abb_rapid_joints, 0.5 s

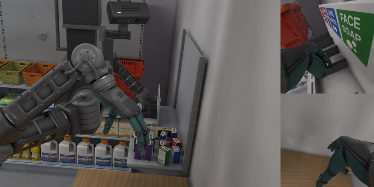R joints 94 136 -36 134 110 -99 32, 174 -491 564, 1 0 -100, 87 -49 1, 96, tips 15 -12 123, 21 106 124, 4 106 125, -13 107 122. L joints 34 90 -78 96 31 -53 135, 375 674 57, 20 3 -98, -5 -100 -4, 3, tips 15 -37 123, 25 -55 125, 6 -56 124, -10 -43 56. Torso joints 475. Base. Camera 152 -1132 953, 8 92 -38, 100 -6 7
T_ROB_R: MoveAbsJ [93.6,136.2,-36.2,133.5,109.8,-98.8,31.8], vmax, fine, tool0;
T_ROB_R: g_MoveTo 96.0;
T_ROB_R: Set_thumb [14.9,-12.0,123.1];
T_ROB_R: Set_index [21.1,105.6,124.2];
T_ROB_R: Set_middle [3.9,106.3,125.3];
T_ROB_R: Set_ring [-12.5,106.7,121.6];
T_ROB_L: MoveAbsJ [33.7,89.9,-77.8,96.0,30.8,-53.4,135.1], vmax, fine, tool0;
T_ROB_L: g_MoveTo 3.2;
T_ROB_L: Set_thumb [15.0,-37.1,123.3];
T_ROB_L: Set_index [24.8,-54.9,125.2];
T_ROB_L: Set_middle [6.1,-55.7,124.2];
T_ROB_L: Set_ring [-10.0,-42.8,55.5];
Set_torso [474.8];
Set_base [0.0,0.0,0.0];

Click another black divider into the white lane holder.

T_ROB_R: MoveAbsJ [93.6,136.2,-36.3,133.7,109.8,-98.7,31.9], vmax, fine, tool0;
T_ROB_L: MoveAbsJ [34.1,91.4,-77.1,97.5,31.8,-53.9,134.0], vmax, fine, tool0;
T_ROB_L: g_MoveTo 0.0;
T_ROB_L: Set_thumb [17.0,-55.1,116.3];
T_ROB_L: Set_index [21.2,-45.0,121.2];
T_ROB_L: Set_middle [6.0,-46.7,120.4];
T_ROB_L: Set_ring [-9.9,-42.5,55.8];
Set_base [-0.1,-0.1,0.0];
